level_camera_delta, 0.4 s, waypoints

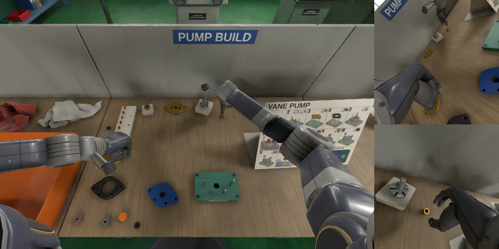R 191 629 569, 0 100 0, 50 0 86, 40, tips 15 20 124, 24 75 125, 6 74 125, -10 40 66, -21 39 60. L -217 553 273, 1 100 0, -50 0 -86, 0, tips 21 -44 81, 17 -48 125, 6 -44 75, -10 -40 66, -22 -39 60. Base. Head 0 53. Camera 706, 0 80 60, 100 0 0

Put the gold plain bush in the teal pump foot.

R498551510501500500501t500501500i500501500m500500500r500500500l500500500 L500500500t500500500i500500500m500500501r500500500l500500500 B500500500
